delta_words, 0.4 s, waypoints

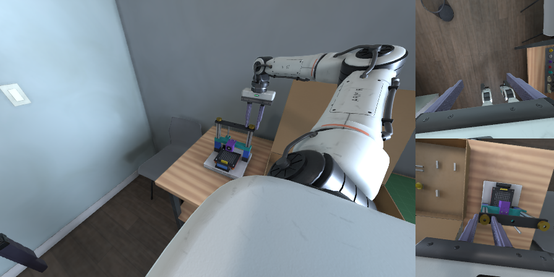R 215 329 592, 1 100 -1, -86 1 51, 38. L -402 399 32, 0 100 0, 50 0 87, 128. Base. Head -60 34. Camera 592, 0 57 82, 100 0 0

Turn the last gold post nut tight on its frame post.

R right 1 up 1 ccw 2 close 20 L right 0 B500500500 E501500
